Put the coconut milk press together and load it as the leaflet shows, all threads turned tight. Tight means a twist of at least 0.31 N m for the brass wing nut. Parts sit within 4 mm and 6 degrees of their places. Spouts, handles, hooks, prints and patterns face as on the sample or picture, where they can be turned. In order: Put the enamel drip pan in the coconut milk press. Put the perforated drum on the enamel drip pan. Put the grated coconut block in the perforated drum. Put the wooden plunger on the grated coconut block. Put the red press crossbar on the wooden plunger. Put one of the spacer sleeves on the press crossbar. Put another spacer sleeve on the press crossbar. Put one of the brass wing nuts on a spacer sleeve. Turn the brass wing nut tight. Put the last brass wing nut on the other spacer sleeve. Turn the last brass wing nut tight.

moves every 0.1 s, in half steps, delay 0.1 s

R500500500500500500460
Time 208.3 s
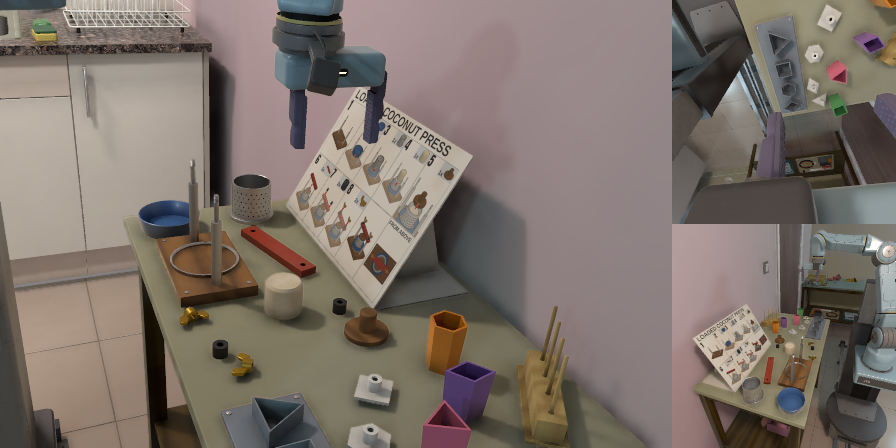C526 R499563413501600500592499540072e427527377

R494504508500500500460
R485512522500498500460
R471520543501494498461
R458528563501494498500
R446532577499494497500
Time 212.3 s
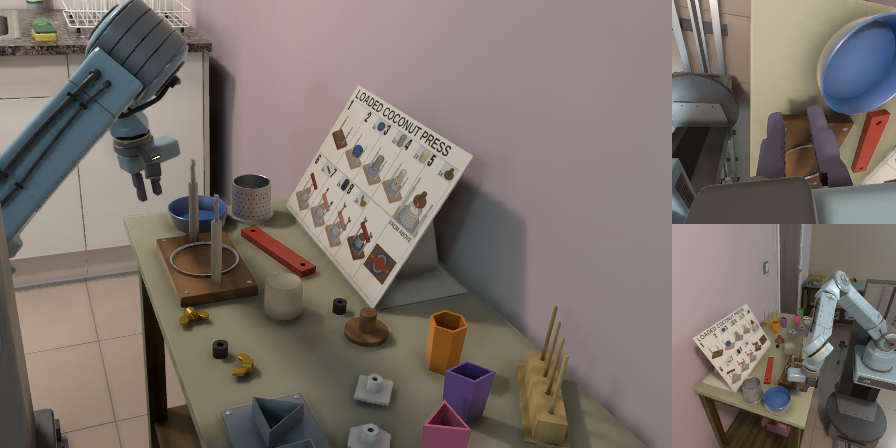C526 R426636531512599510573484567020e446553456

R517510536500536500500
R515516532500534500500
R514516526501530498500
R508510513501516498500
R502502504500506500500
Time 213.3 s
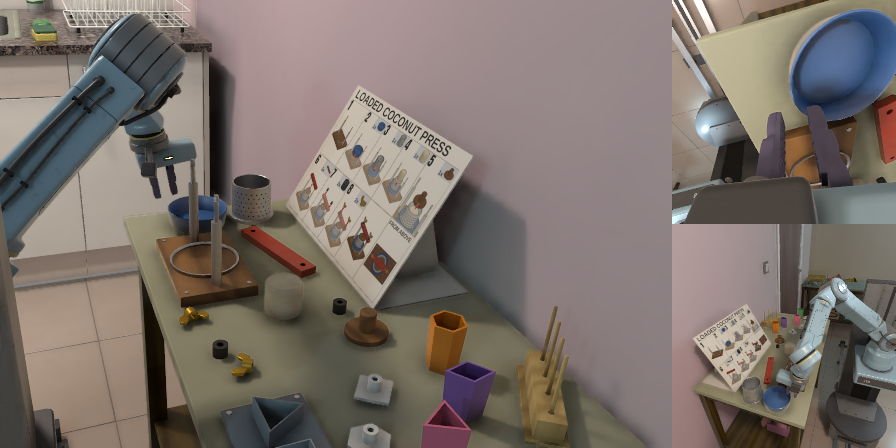C526 R431639540515599507590484540020e444559464

R508542506
R509544504
R509540504
R509530504
R505518503
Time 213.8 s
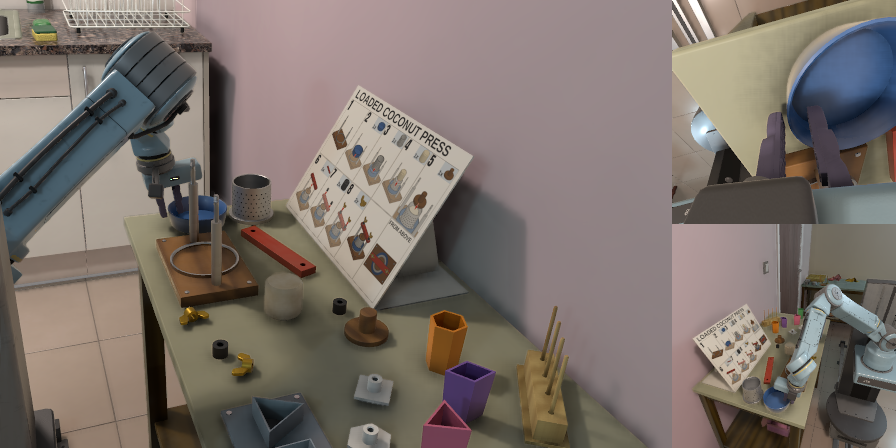C526 R433650541515599507590484540020e446565467

R503508502500500500480
R502502501
R504500501
Re494494501
hold
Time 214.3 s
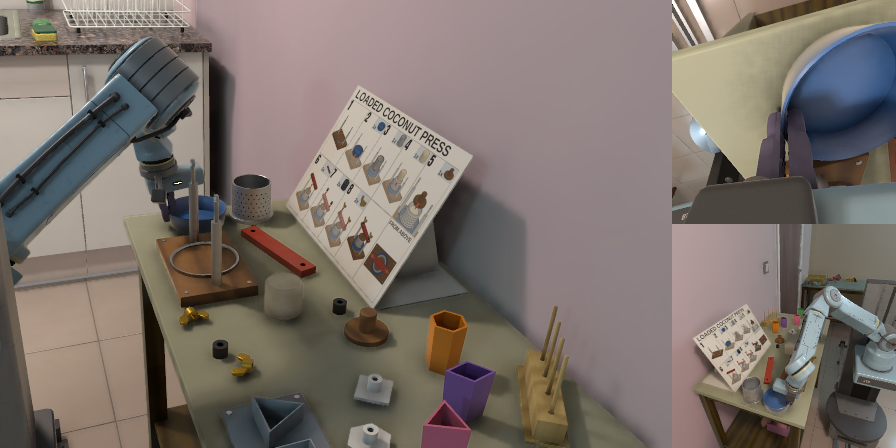C526 R434652541515599507590484540004e447567468

hold
hold
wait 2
R498484499
R500464500
R502436501
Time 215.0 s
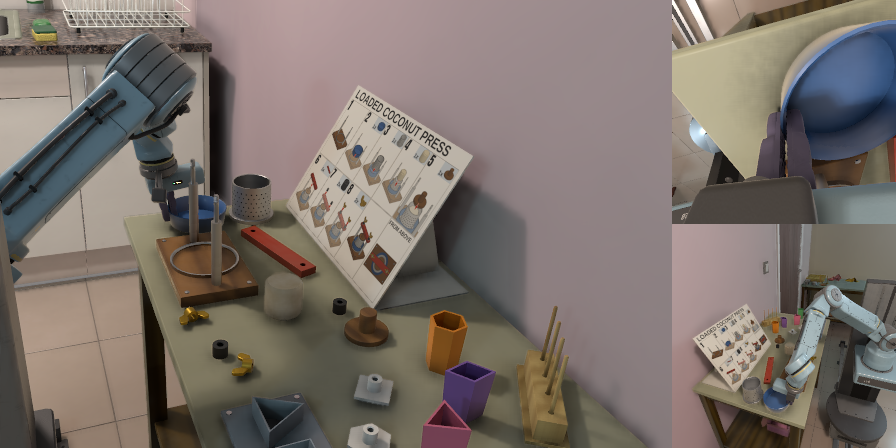C526 R434651541515599507590484540003e446565468

R502416501
R500402500
R500398500
R500396500
R501396498
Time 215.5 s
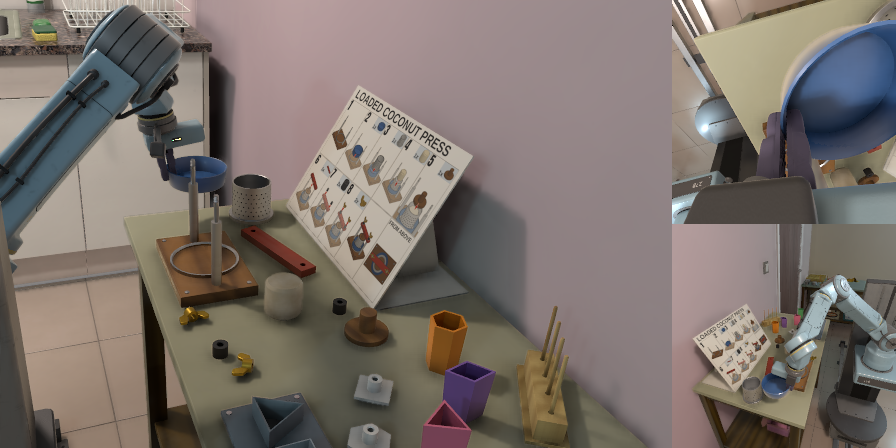C526 R434627541514599507590484540003e442555462

R503400488
R505408467
R508436438
R510462413e492444415
R510482399
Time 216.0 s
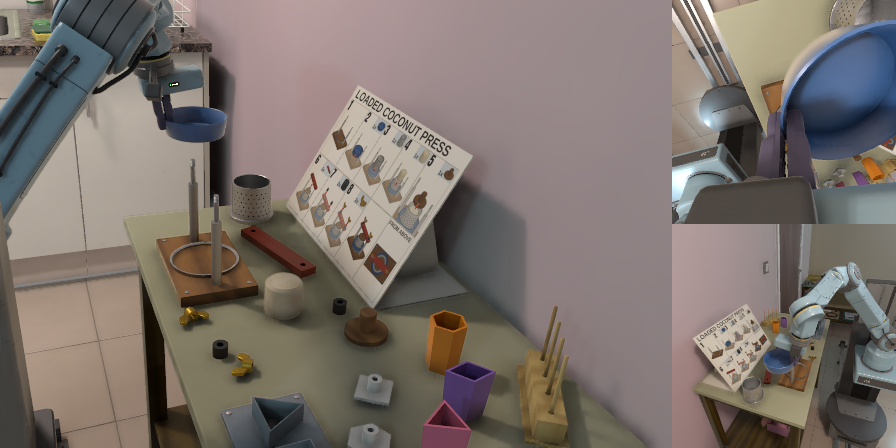C526 R435602531514599507590484540003e437540445

R510492396
R513498395
R512502397
R509520405e465462419
R508544416e469474438
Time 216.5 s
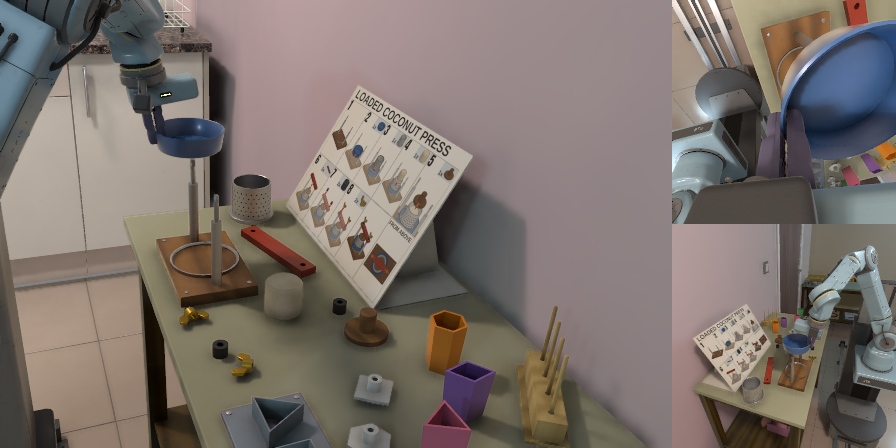C526 R437601505515599507590484540003e433530424

R503572449500498500500e500496478
R503592478e530514513
R501602496e543526536
R502602501e544532546
R512598508
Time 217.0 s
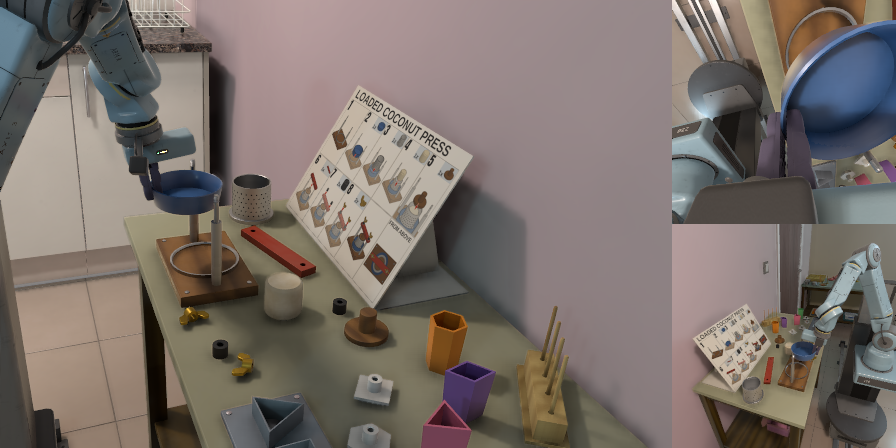C526 R439622493514599507590484541003e435530420

R523586513
R530556513
R528530512
R517512507
hold
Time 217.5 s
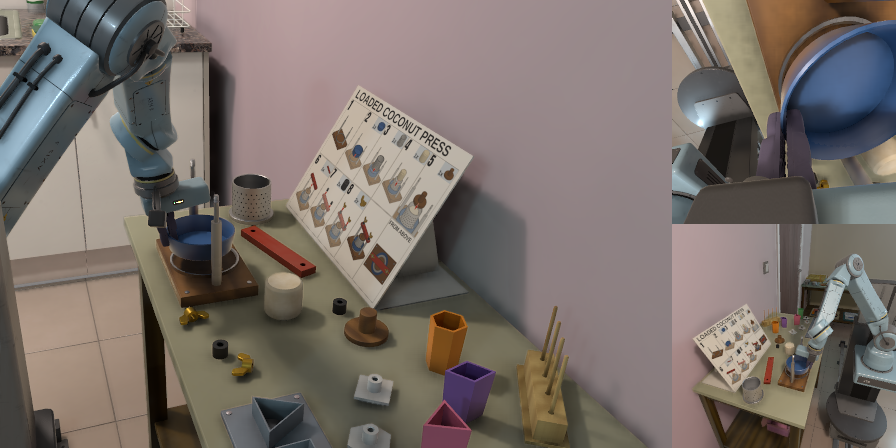C526 R445641496515599507590484541003e447539431

hold
R500498500
R500500500
R501510498
R502522494501500498500
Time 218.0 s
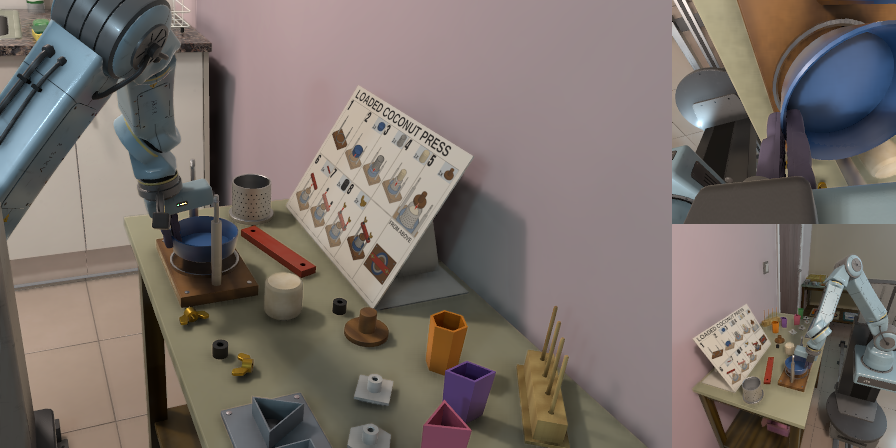C526 R446642496515599507590484541003e447539431

R501526496
R498520499
R500512500
R501506498500500500510
R500502500500500500509
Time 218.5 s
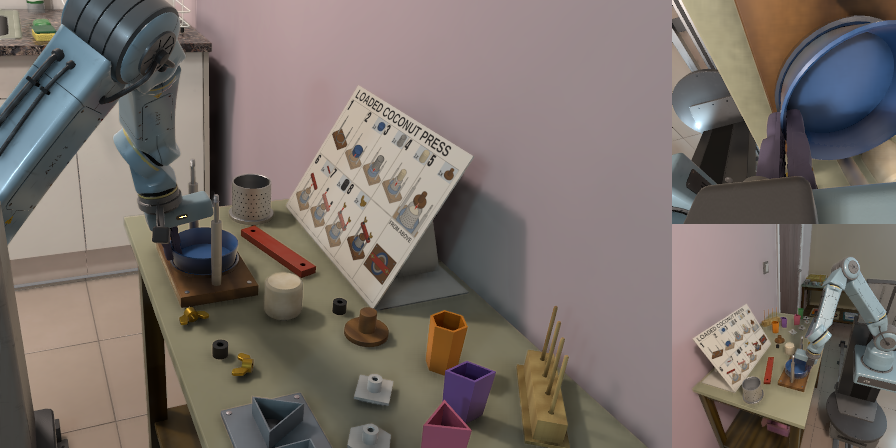C526 R446647495515599507590483541003e448541433

hold
R500500500
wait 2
R495484497
R484466492
R460454480499500502500
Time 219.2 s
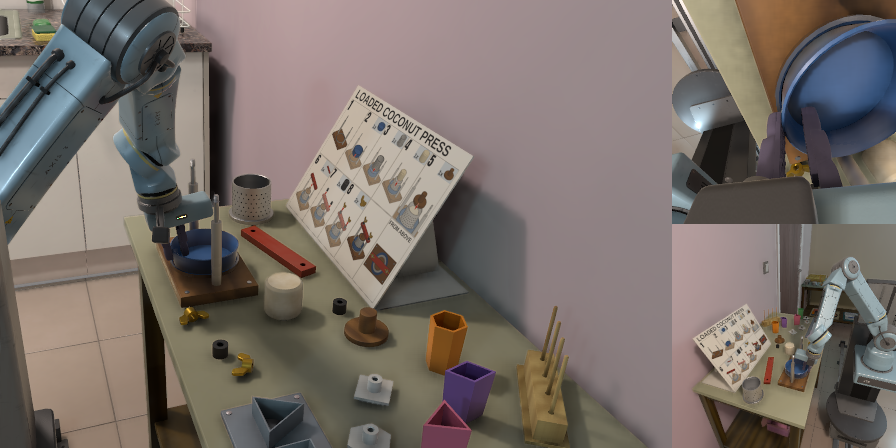C526 R445646495515599507590483541015e448541433

R439448473499500502505
R435432471498500503500e438450456
R446416473
R470400484499500504500
R492394497499500504500
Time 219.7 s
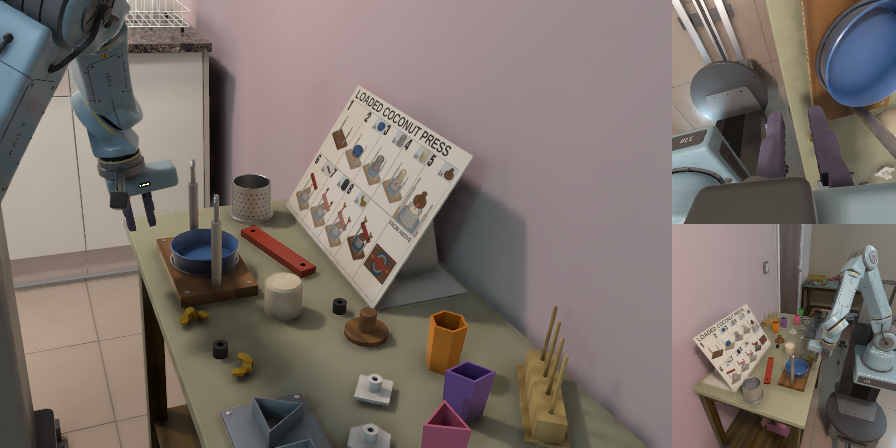C526 R431629489514599507590485541020e433529422

R509396518497502505500
R518406538
R531440564498500503500
R541472583498500506500
R548494597
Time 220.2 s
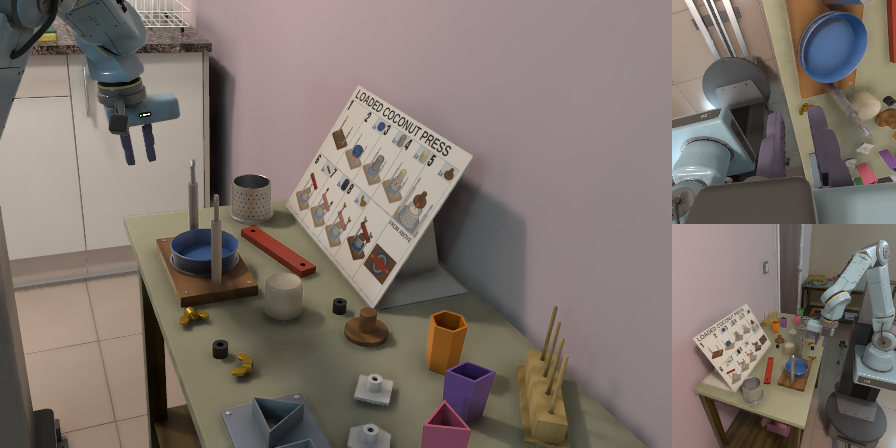C526 R433604496511599505591488540020e429526417

R547500599498500503500
R546502601498500503500
R551504604498502503500
R548504600498502503500
R546504596
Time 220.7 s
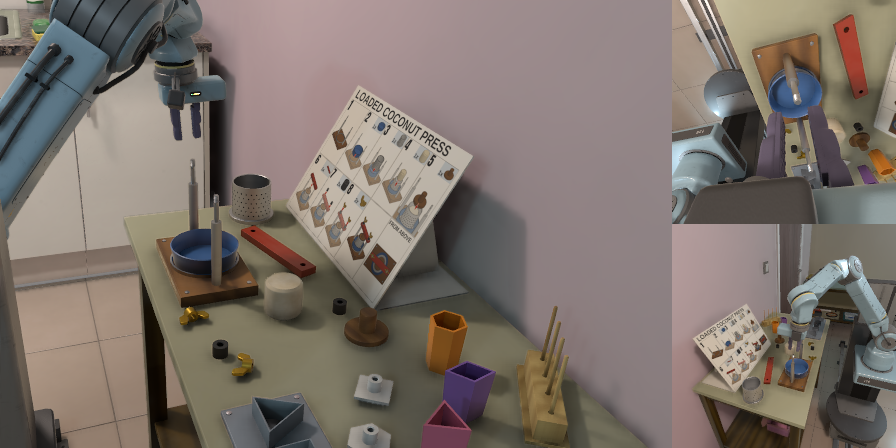C526 R446602523506600503591493540020e444542441

R542504588499500502500
R535504577499500502500
R534508571499500502500e494572580
R533532566499500502500e502586576
R529566561499502504500
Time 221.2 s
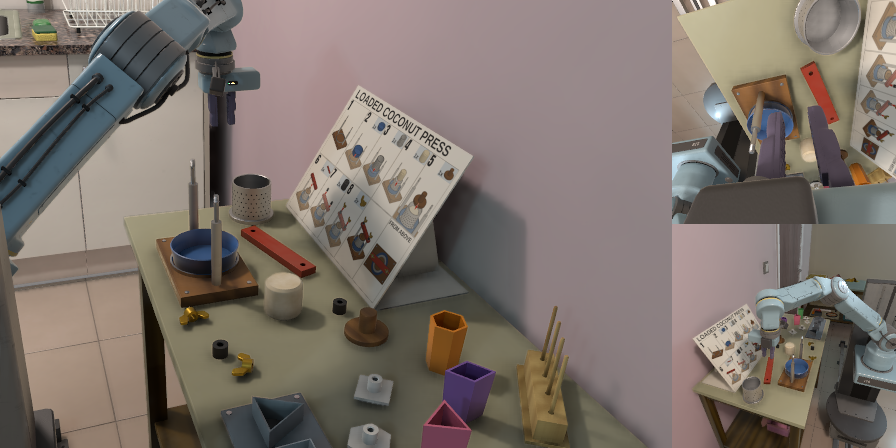C526 R457603546504600502591496541020e444560465

R519588539
R507596514499500502500
R503580499
R500556500
R498528499
